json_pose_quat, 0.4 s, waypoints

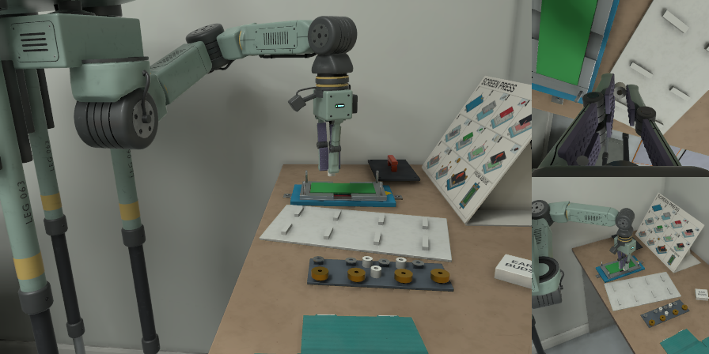R 574 202 107, 0 0 -100, 54 -84 0, 13. Base. Camera 762 -627 339, -36 89 -29, 93 36 -4
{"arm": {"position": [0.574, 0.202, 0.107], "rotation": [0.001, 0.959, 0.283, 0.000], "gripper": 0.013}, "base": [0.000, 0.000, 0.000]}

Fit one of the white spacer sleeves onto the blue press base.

{"arm": {"position": [0.501, 0.299, 0.095], "rotation": [0.001, 0.949, 0.315, -0.003], "gripper": 0.009}}
